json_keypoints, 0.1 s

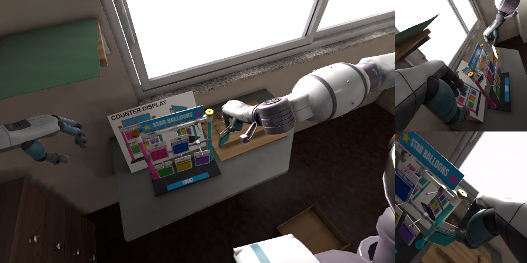R 610 81 278, 24 3 -97, 90 36 23, 0, tips 21 48 152, 25 66 155, 9 55 79. L 523 589 417, 14 -15 -98, -67 72 -20, 36, tips 22 -30 153, 34 -86 155, 9 -86 154. Base. Camera 132 279 865, 63 -9 -77, -21 -98 -5
{"right": {"points": [581.5, 77.9, 394.8, 601.0, 77.9, 276.0, 619.0, 85.1, 280.6], "thumb": [21.4, 48.2, 152.4], "index": [24.9, 65.6, 154.9], "middle": [8.6, 55.5, 78.7]}, "left": {"points": [507.0, 606.5, 534.3, 504.6, 609.0, 411.1, 542.3, 568.6, 422.5], "thumb": [21.6, -29.6, 152.8], "index": [33.9, -86.5, 154.5], "middle": [9.1, -86.2, 154.1]}, "base": [0.0, 0.0, 0.000]}

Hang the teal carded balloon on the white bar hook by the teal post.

{"right": {"points": [555.3, 117.7, 408.7, 575.0, 113.4, 290.0, 594.0, 117.4, 294.7], "thumb": [22.3, 54.8, 150.4], "index": [26.0, 58.8, 152.7], "middle": [8.7, 54.7, 79.3]}, "left": {"points": [506.6, 607.4, 534.5, 504.3, 609.7, 411.2, 542.2, 569.2, 422.8], "thumb": [21.4, -29.7, 152.8], "index": [34.1, -86.1, 154.5], "middle": [8.5, -86.1, 153.8]}}
